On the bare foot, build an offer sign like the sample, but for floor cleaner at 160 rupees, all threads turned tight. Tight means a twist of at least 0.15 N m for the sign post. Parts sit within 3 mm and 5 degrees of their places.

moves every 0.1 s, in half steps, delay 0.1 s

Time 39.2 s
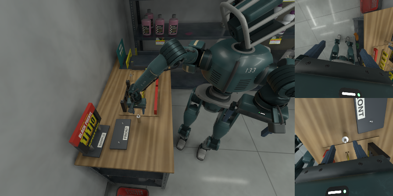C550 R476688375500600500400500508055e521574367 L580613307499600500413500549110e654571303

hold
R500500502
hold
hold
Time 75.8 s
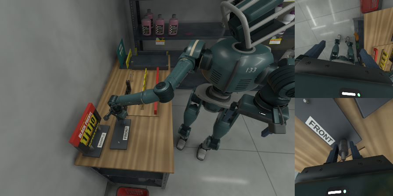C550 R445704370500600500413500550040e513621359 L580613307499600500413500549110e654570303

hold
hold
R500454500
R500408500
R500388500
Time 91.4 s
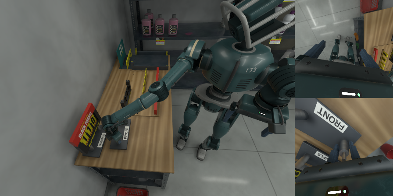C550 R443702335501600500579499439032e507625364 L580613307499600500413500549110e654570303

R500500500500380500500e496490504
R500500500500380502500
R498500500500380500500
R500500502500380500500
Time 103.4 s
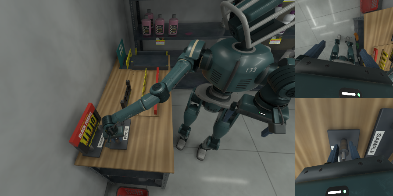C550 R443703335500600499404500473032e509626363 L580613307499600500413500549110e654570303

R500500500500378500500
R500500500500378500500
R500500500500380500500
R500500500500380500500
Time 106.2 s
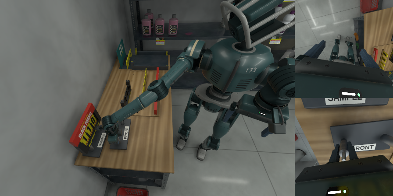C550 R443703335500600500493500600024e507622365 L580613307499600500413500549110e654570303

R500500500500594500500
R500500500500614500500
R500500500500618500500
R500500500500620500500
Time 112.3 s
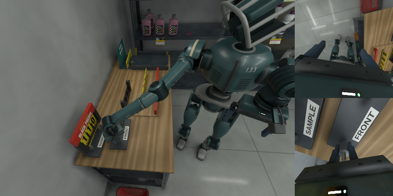C550 R443703335500600500582500558024e507624364 L580613307499600500413500549110e654570303

R500500500500604500500
R500500500500614498500
R500500500500616498500
R500500500500618498500
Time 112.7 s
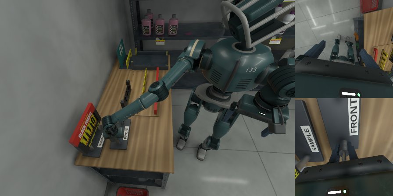C550 R443703335500600500600500496024e507625364 L580613307499600500413499549110e654570303

R500500500500616498500
R500500500500616498500
R500500500500616498500
R500500500500618498500
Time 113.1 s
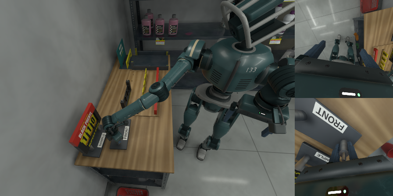C550 R443703335500600500563500422024e508625364 L580613307499600500413499549110e654570303

R500500500500616498500
R500500500498616498500
R500500500498618498500
R500500500498618498500
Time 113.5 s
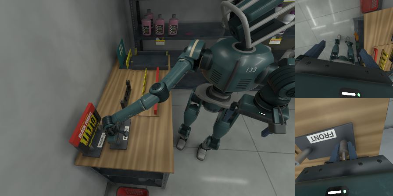C550 R443703335500600500483500402024e508626364 L580613307499600500413500549110e654570303

R500500500498616500500
R500500500498616500500
R500500500498602500500
R500500500500462500500
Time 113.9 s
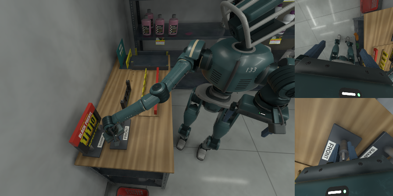C550 R443703335500600500415500448024e509627364 L580613306500600500413500549110e654570303

hold
hold
hold
hold
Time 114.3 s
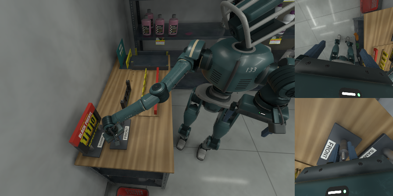C550 R443703335500600500424500435024e508627364 L580613307499600500413500549110e654570303

R502500500500510500500
R502500500500522500500
R502500500500528500500
R502500500500530500500
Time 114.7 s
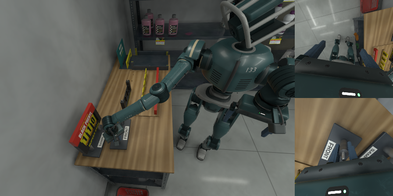C550 R443703335500600500420500440024e509627364 L580613307500600500413500549110e654570303

R502500500500530500500
R502500500500532500500
R502500500500532500500
R500500500500530500500
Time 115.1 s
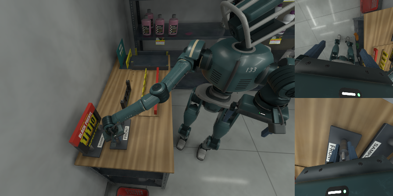C550 R443703335500600500410500457024e509627364 L580613307500600500413500549110e654570303

R500500500500520500500
hold
hold
R500500500500502500516
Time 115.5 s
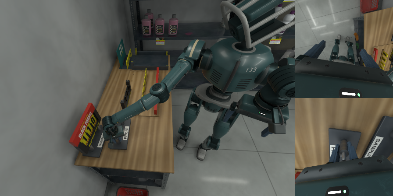C550 R443703334500600500405500470024e509627364 L580613307499600500413500549110e654570303

hold
hold
hold
hold
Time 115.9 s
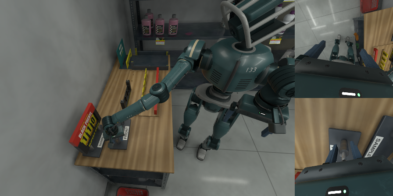C550 R443703335500600500404500470040e508627364 L580613307499600500413500549110e654570303

hold
R500452500
R500406500
R502382500
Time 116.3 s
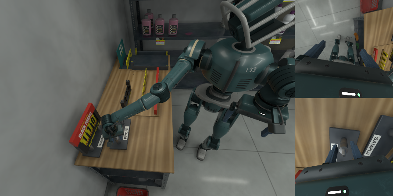C550 R442697335500600500404500471040e509625363 L580613307500600500413500549110e654570303

R503392512
R504414547500502500500
R506440581500506500500
R510458601502510500500
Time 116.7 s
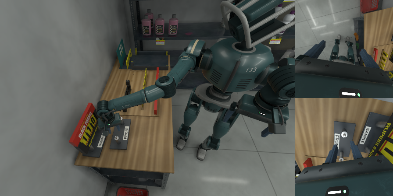C550 R443676341500600499404500472040e515611358 L580613306500600500413500549110e654570303

R512466608502512500500e517454496
R511472612502514500500e508460501
R511474612502516500500
R509476611502516500500
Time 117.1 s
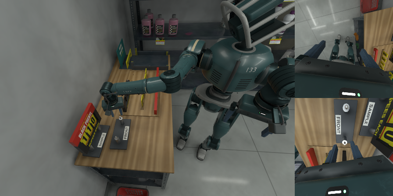C550 R446669364500600500402499481040e520601356 L580613307499600500413500549110e654570303

R509480611500514500500
R511480612500514500500
R511482612502516498500
R511484612502516498500
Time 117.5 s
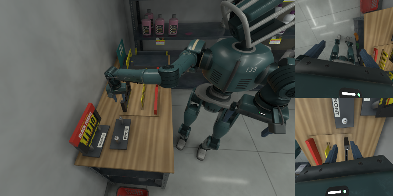C550 R448665388499600499400499492040e517596359 L580613307499600500413500549110e654570303

R511486612502516500500
R511486612500516500500
R511488612500514500500
R511492614502510500500e455482548
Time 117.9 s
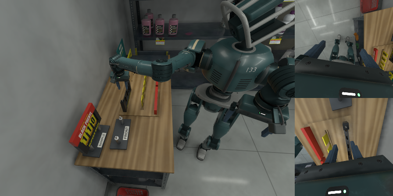C550 R451662411500600499400500504040e510593365 L580613307499600500413499549110e654570303

R511496614
R511506610
R512520600
R508538563
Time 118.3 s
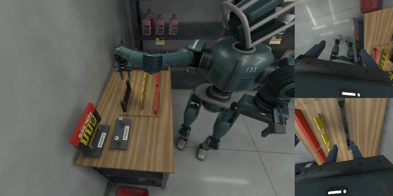C550 R453662435500600500400500507040e500590376 L580613307499600500413499549110e654570303

R502548524
R500536502
R498514498
R500502498500502500500
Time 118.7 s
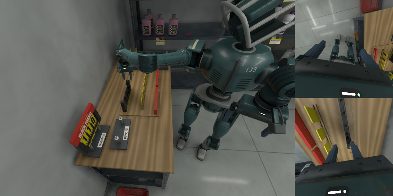C550 R454670440500600500400500507040e495593381 L580613306499600500413499549110e654570303

hold
R500500500
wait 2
R485520468500500500494
R470542437500500500488
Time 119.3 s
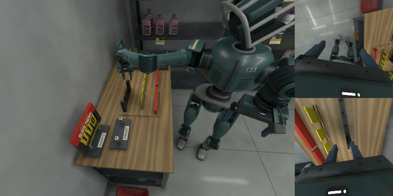C550 R454670440500600500400500508040e495593381 L580613307499600500413500549110e654570303

R465554424
R468556435500502500500
R482562460
R493568485
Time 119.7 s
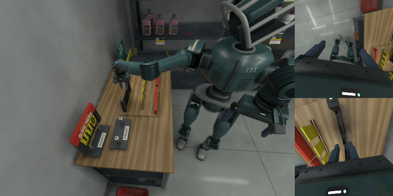C550 R447682426500600500400500508028e497600376 L580613306499600500413500549110e654570303

R498570498
R500568502
R500560502
R500550500
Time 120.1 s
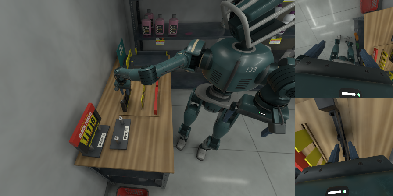C550 R447697425500600500400500508028e495608377 L580613307499600500413500549110e654570303

R500530500
R500512500
hold
hold
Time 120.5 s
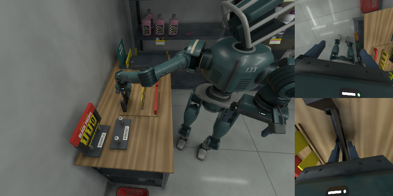C550 R446702425500600500400500508028e494613378 L580613307499600500413499549110e654570303

R500500500500500500472
hold
hold
hold
hold
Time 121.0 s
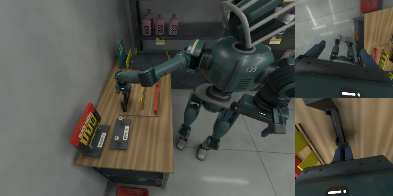C550 R446702425500600500400500508005e494613378 L580613307499600500413500549110e654570303

hold
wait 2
R500472500
R500442498
R500418484
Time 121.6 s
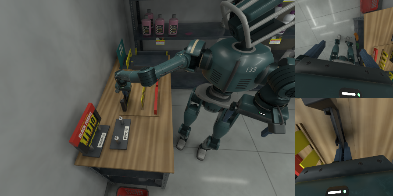C550 R446698425500600500400500508004e494611378 L580613307500600500413500549110e654570303

R499408470
R497412449
R497424431500498500500
R496436417
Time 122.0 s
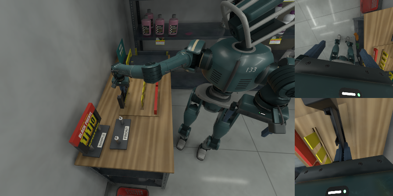C550 R446680417500600500400500508004e499601373 L580613307500600500413500549110e654570303

R495444411
R495454407500498500500
R495460403
R494466399498498500500
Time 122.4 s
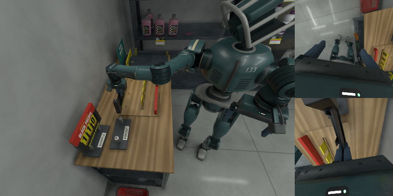C550 R445669398499600501400499507004e509597365 L580613307500600500413500549110e654570303

R494472399498496500500
R494478397
R494482395e519500488
R494488395
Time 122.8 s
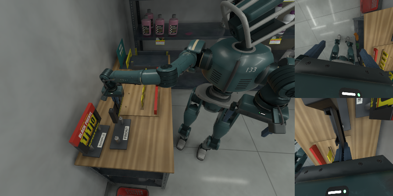C550 R444663376499600501400499505004e516596360 L580613307500600500413500549110e654570303

R496496399498498500500
R495518409
R495538423
R498548456
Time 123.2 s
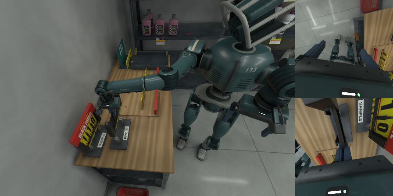C550 R443665356500600500400500504004e517599358 L580613307499600500413499549110e654570303

R499546486500500500500
R500530500
R500512502
hold
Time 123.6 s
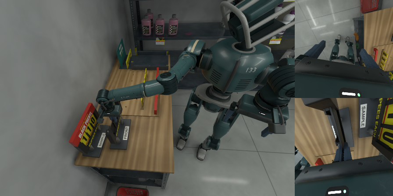C550 R442673352500600500400500504004e516605358 L580613307499600500413500549110e654570303

hold
R500500500
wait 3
R502502500
R502504500
R502508500
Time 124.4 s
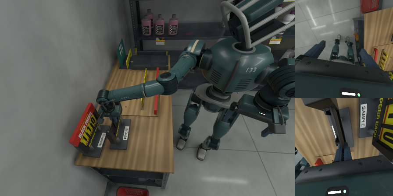C550 R442673352500600500400500504004e516605358 L580613307499600500413500549110e654570303

R500510500
R500510500
R500508500
R500508500
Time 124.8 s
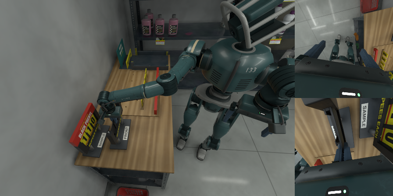C550 R442676352500600500400500504004e516607357 L580613307499600500413500549110e654570303

R500510500
R500510500
R500510500
R500508500
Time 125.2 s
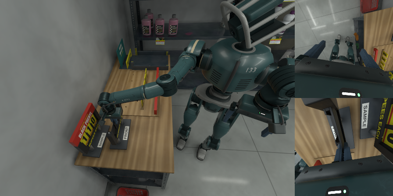C550 R442678352500600500400500504004e516608357 L580613307499600500413500549110e654570303

R500508500
R500510500
R500510500
R500510500
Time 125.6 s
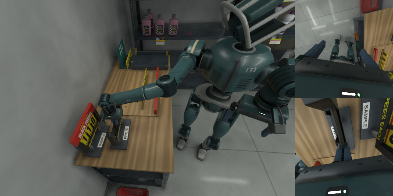C550 R442680352500600500400500504004e516609358 L580613307499600500413500549110e654570303

R500508500
R500508500
R500510500
R500510500
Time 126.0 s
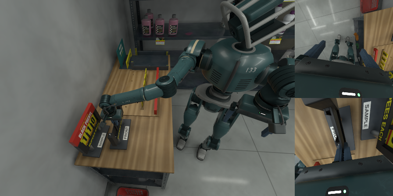C550 R442682352500600500400500504004e516610358 L580613307499600500413500549110e654570303

R500514500
R500500500
hold
hold
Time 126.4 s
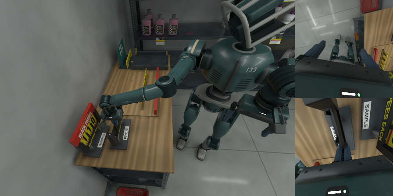C550 R442682352500600500400500504004e515611358 L580613307499600500413500549110e654570303

hold
hold
hold
R500500500500500500520
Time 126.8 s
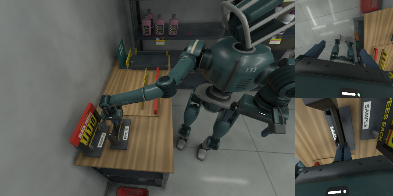C550 R442682352500600501400500504004e515611358 L580613307499600500413500549110e654570303

hold
hold
hold
hold
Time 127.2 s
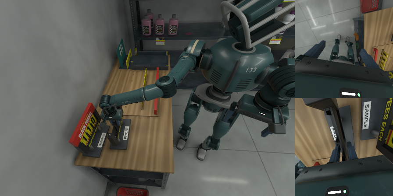C550 R442682352500600501400500504024e516610358 L580613307499600500413500549110e654570303

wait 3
R500454500
R502410502
R506392517
R516408540500500500503
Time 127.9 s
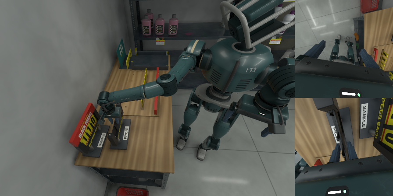C550 R442673352499600500400499504024e517606357 L580613307500600500413500549110e654570303

R526434567
R533460590500502500500
R538480600
R540492604500502498503e514468503
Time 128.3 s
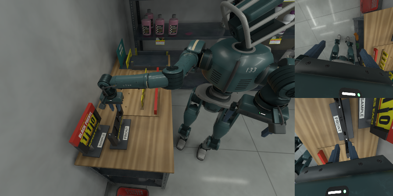C550 R448658365499600500400499505027e522595356 L580613307500600500413500549110e654570303

R540498606
R542504607
R540506604502502500500
R540510602
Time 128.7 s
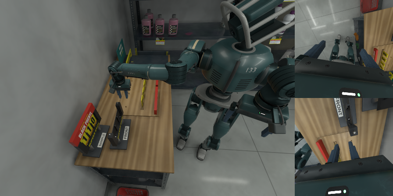C550 R456657387500600499400500506030e524589357 L580613307500600500413500549110e654570303

R540512604
R540514604500502498503e469482525
R540516604e461482530
R540520604e454488536
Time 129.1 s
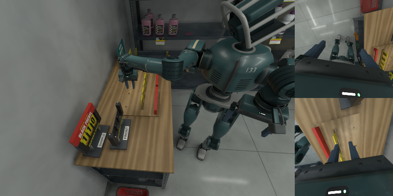C550 R465660409500600499400500507033e519586361 L580613307499600500413499549110e654570303

R540522602502500500500e452492540
R539524600
R539526600502502500500
R540532600
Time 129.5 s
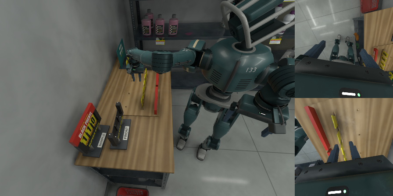C550 R474665431500600499400500507033e509584370 L580613307499600500413499549110e654570303

R537542596
R532550585
R521556552
R508554519
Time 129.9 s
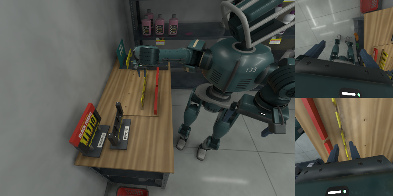C550 R482673451500600499400500508033e495586385 L580613307499600500413499549110e654570303

R500534500
R498512498
R500502500
hold
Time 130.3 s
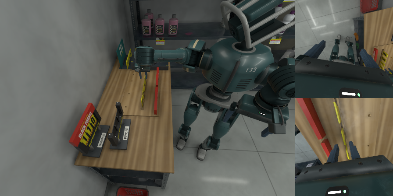C550 R483681453500600499400500508033e492589389 L580613306499600500413499549110e654570303

hold
hold
R501528494500500500493
R501556490
R501564492
